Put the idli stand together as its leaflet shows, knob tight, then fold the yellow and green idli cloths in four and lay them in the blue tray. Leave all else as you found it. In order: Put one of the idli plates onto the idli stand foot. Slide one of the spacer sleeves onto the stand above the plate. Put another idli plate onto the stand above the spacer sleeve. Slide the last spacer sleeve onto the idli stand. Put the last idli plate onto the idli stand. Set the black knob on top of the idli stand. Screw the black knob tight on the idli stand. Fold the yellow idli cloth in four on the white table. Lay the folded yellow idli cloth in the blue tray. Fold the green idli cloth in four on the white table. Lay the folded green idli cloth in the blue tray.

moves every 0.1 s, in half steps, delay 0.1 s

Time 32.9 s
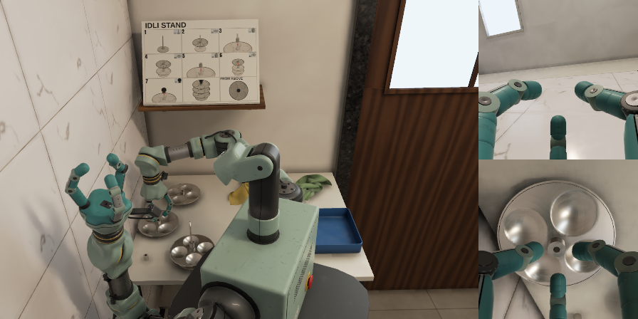C531 R422727532500600500568500427030t500476645i520511645m480511645e492658538 L442588389519404478534485593040t500528646i524486647m476486646e435714404

R502532499t500499502i502501502m498501502
Rt500503500i496498499m504498499
Rt500498501i504502502m496503502
Ri503502501m497502501
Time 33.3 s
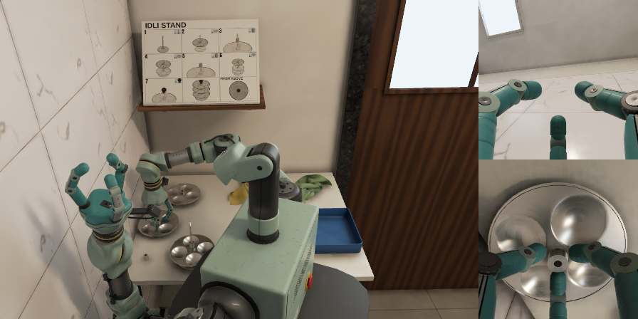C531 R422733532500600500568500427026t500478646i517510645m482510645e491661538 L442588389519404478534485593040t500528646i524486647m476486646e435714404

Rt500498501
Rt500505501i497498501m503498501
Rt500505500m504498500
Rt500505500m504497500
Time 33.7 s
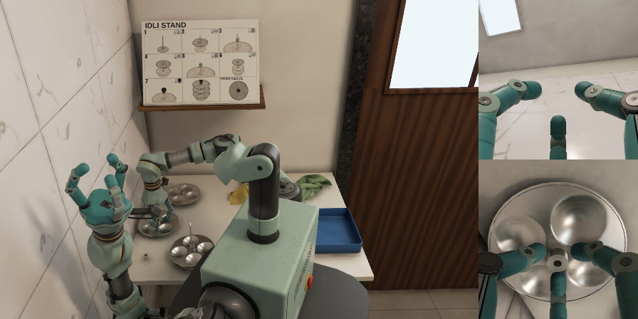C531 R422733532500600500568500427025t500480647i518510647m482511647e491661538 L442588389519404478534485593040t500528646i524486647m476486646e435714404

Rt500505500i495497500m505497500
Ri495497500
Rt500503498i495497498m504498498
R500498497t500509495i489494493m512493493
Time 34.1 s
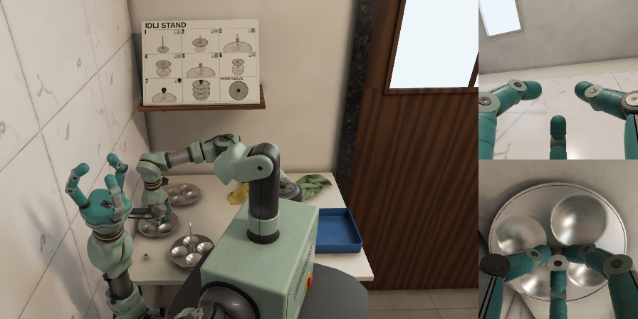C531 R422733532500600500568500427018t500483647i515508647m485509647e491661538 L442588389519404478534485593040t500528646i524486647m476486646e435714404

Rt500514492i484491489m517490489
Rt500514493i484491490m517489489
Rt500515492i483491489m518488488
Ri482492489m519488488
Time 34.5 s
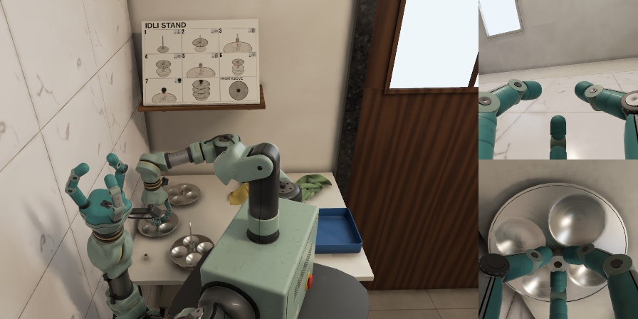C531 R422733533500600500568500427015t500484646i513506645m486508646e491662538 L442588389519404478534485593040t500528646i524486647m476486646e435714404

hold
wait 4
R502472496m518487487
R506446491500504500500
R515418476501514502500
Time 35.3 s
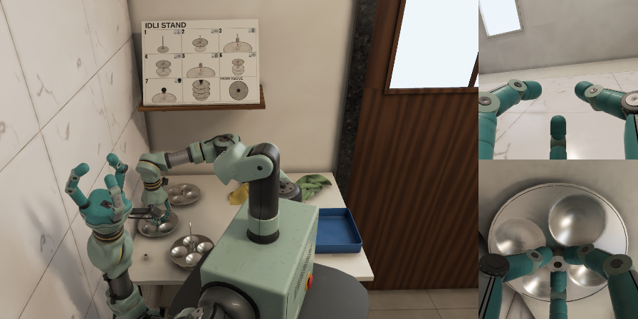C531 R422733532500600500568500427015t500484645i513507645m486508646e491661538 L442588389519404478534485593040t500528646i524486647m476486646e435714404

R527404459500526500500e519450508
R535396443500536500500e520444507
R539396435500542500500e519446505
R542400430500544500500e518456504
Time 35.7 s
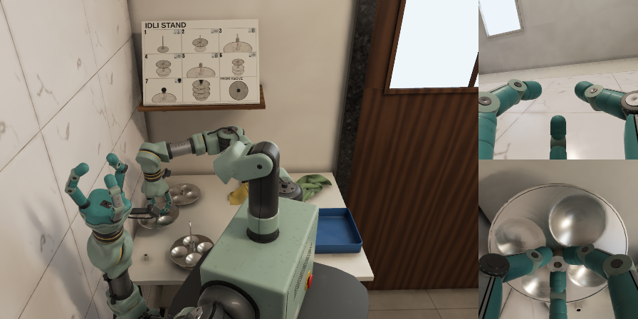C531 R425716526499600500557500418015t500484645i513507645m486508645e496651540 L442588389519404478534485593040t500528646i524486647m476486646e436714404

R543402432500544500500
R541400431499544498500
R540404434499542498500
R535418443499536498500
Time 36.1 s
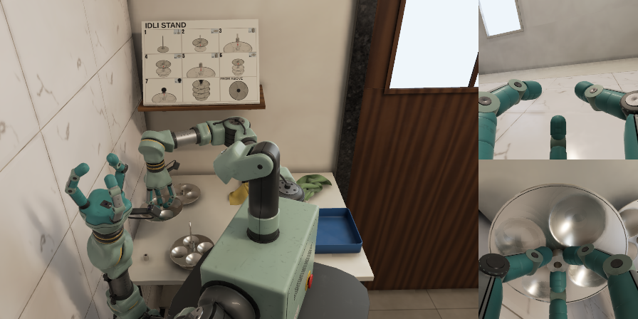C531 R431702517499600500537501407015t500484645i513507645m486508645e498646540 L442588389519404478534485593040t500528646i524486647m476486646e435714404

R526438455500528500500
R517462472
hold
R504492495499502498500i482493490m518486488
